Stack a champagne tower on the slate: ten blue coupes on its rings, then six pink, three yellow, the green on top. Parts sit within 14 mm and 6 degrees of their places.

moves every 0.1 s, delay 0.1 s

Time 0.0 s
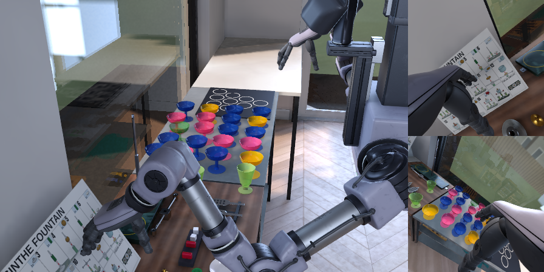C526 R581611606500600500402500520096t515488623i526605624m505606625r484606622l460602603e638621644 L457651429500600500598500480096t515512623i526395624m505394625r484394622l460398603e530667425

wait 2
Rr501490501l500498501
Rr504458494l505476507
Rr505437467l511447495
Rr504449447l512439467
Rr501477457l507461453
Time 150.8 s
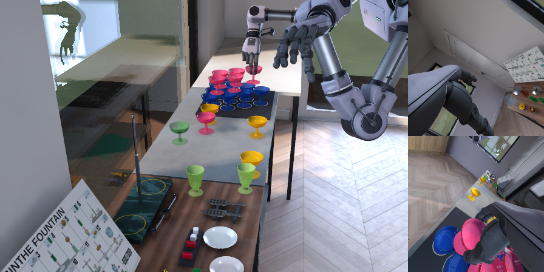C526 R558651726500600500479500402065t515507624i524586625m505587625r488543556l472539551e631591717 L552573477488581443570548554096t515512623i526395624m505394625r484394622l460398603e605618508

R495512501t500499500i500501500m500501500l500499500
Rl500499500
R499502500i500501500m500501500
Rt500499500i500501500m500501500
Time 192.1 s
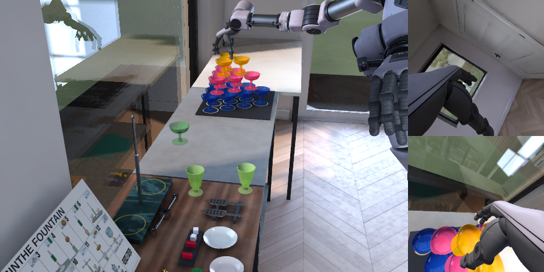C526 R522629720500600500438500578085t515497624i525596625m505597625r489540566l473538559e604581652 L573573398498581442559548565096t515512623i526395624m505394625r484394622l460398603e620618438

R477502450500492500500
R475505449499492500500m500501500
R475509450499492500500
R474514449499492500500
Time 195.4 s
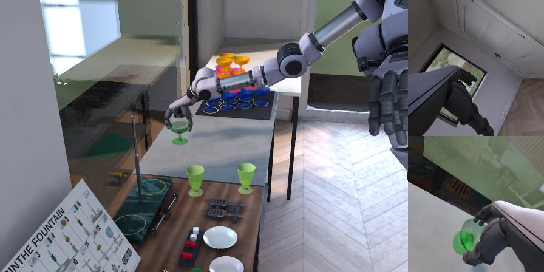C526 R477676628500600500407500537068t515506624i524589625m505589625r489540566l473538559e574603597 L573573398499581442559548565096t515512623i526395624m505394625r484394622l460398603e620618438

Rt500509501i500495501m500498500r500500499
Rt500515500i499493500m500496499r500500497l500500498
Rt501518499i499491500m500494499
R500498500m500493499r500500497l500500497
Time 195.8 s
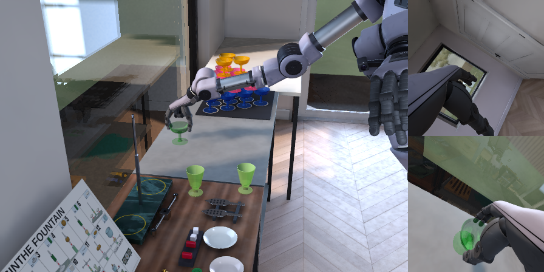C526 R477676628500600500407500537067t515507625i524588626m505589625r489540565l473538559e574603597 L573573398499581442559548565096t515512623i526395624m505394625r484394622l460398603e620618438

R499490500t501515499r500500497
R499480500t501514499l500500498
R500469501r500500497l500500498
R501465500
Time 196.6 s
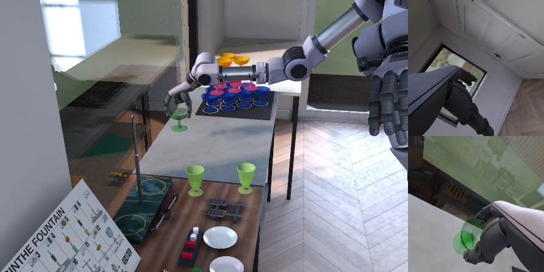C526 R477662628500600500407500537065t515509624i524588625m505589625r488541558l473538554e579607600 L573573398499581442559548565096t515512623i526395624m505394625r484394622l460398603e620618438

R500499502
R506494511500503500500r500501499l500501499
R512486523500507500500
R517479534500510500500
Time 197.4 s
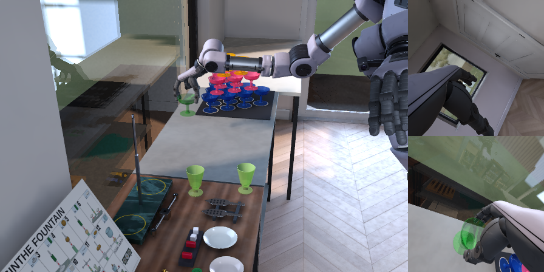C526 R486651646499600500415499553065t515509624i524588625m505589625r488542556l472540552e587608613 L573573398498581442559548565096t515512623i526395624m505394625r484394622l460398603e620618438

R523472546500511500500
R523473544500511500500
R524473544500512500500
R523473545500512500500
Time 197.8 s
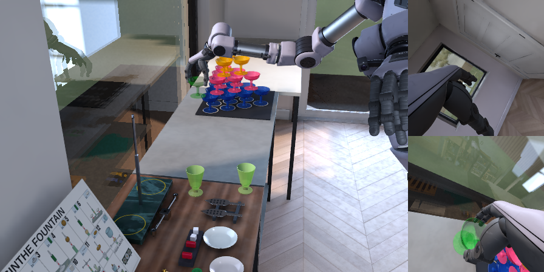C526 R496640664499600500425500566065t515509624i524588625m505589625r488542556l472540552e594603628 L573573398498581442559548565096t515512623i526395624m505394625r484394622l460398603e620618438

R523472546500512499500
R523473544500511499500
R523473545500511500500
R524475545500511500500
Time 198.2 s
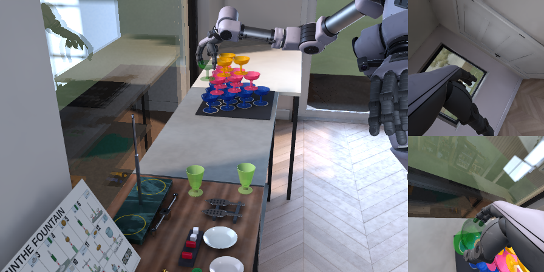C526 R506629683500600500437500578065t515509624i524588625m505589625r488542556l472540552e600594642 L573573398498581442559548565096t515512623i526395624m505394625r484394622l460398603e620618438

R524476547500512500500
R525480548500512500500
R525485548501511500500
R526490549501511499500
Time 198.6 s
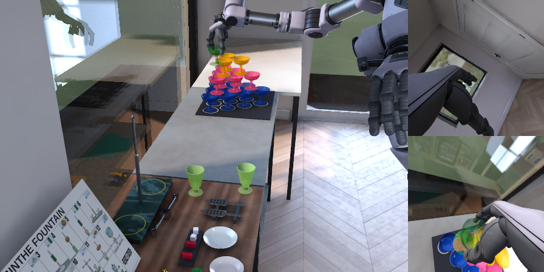C526 R516619703500600499451500587065t515509624i524588625m505589625r488542556l472540552e605582652 L573573398498581442559548565096t515512623i526395624m505394625r484394622l460398603e620618438

R526493549500512499500
R523496545500510500500
R519499538501507500500
R515507528501504500500
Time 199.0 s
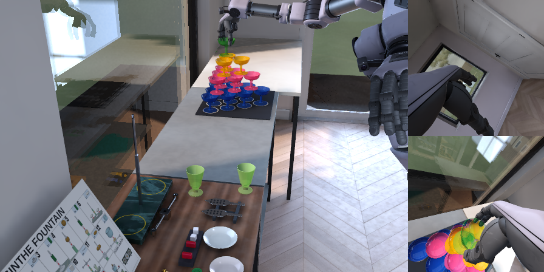C526 R526616722500600499465501594065t515509624i524588625m505589625r488542556l472540552e605576655 L573573398498581442559548565096t515512623i526395624m505394625r484394622l460398603e620618438

R510513518t500510500i500493500m500495500r500501500
R505515508t500504500i500498500m500498500r500501500
R501512503t500499500i500501500m500501500r500499500
R499507500r500499500
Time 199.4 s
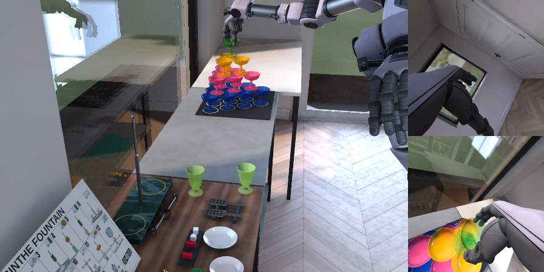C526 R531620731500600500468500595066t514508624i524588625m505589625r488543556l472540552e602576654 L573573398499581442559548565096t515512623i526395624m505394625r484394622l460398603e620618438

Ri500501500m500501500
Rt500499500i500501500m500501500
Rt500497500i500503500m500503500
R500500500t500491500i501507500m500506500r500499503l500499502
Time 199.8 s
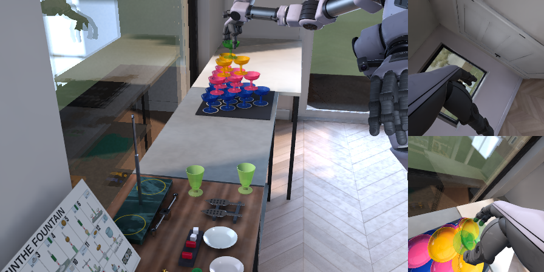C526 R531622731500600500468500595069t514506624i524590625m505591625r488542556l472540552e601577653 L573573398499581442559548565096t515512623i526395624m505394625r484394622l460398603e620618438

Rt501491500i501507500m500507500r500499505l500499504
Rt501494500i500504500m500504500r500498506l500499505
Ri500499500m500501500r500499506l500499505
Rm500499500r500500505l500499504
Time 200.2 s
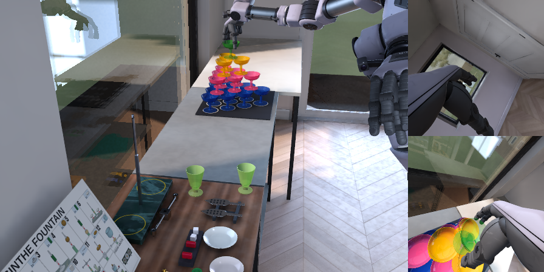C526 R531622731500600500468500595085t515498624i525598625m505597625r489541561l473539555e601577653 L573573398499581442559548565096t515512623i526395624m505394625r484394622l460398603e620618438

Rr500500503
Rr500500502
hold
hold
R500493500
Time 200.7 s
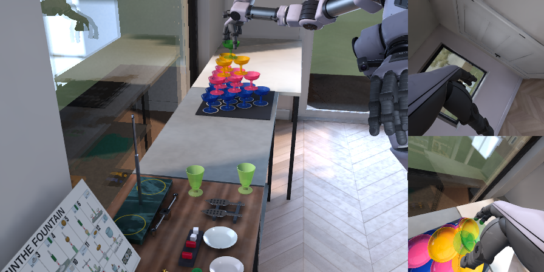C526 R531622731500600500468500595084t515497624i525595625m505596625r489540566l473538559e601577653 L573573398499581442559548565096t515512623i526395624m505394625r484394622l460398603e620618438

R500484500
R500475501
R499472498t500499500i500502500m500501500
R493479482t500496500i500505500m500505500
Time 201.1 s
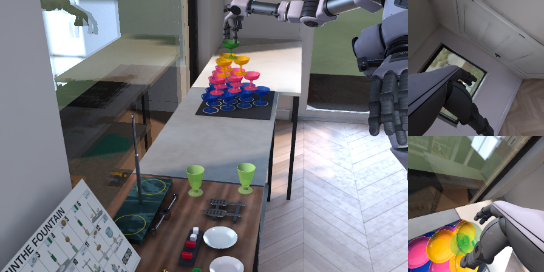C526 R531614731500600500468500595084t515497624i525596625m505596625r489540566l473538559e603574655 L573573398498581442559548565096t515512623i526395624m505394625r484394622l460398603e620618438

R488489464t500495500i501506500
R485498453
R483498450i500501500
R482497451
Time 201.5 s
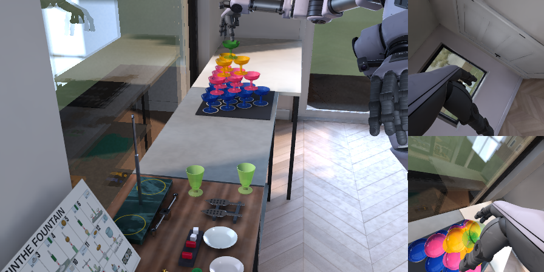C526 R526610717500600501468499595095t515492624i526602625m505601625r489540566l473538559e609573658 L573573398499581442559548565096t515512623i526395624m505394625r484394622l460398603e620618438

R483497450
R484496453
R485497458
R488498468
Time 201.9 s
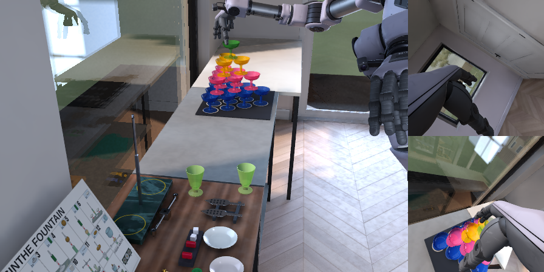C526 R519608697500600501468499595095t515492624i526601625m505601625r489540566l473538559e607579654 L573573398499581442559548565096t515512623i526395624m505394625r484394622l460398603e620618438

R492499476
R496499488
hold
hold
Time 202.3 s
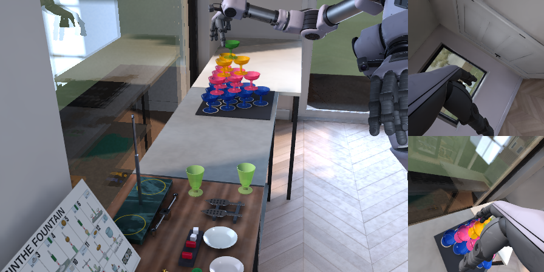C526 R516608689500600501468499595095t515492624i526601625m505601625r489540566l473538559e602585649 L573573398499581442559548565096t515512623i526395624m505394625r484394622l460398603e620618438

hold
hold
hold
hold
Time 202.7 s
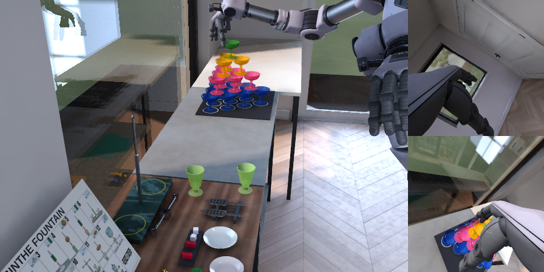C526 R516608689500600500468500595095t515492624i526601625m505601625r489540566l473538559e602585649 L573573398499581442559548565096t515512623i526395624m505394625r484394622l460398603e620618438

hold
hold
hold
hold
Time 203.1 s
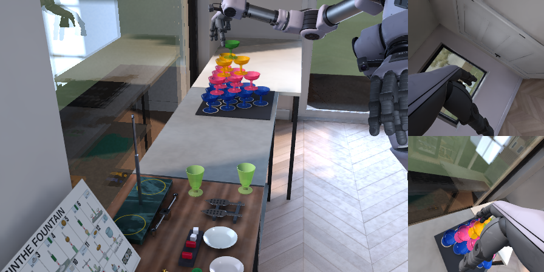C526 R516608689500600500468500595095t515492624i526601625m505601625r489540566l473538559e602585649 L573573398499581442559548565096t515512623i526395624m505394625r484394622l460398603e620618438

done
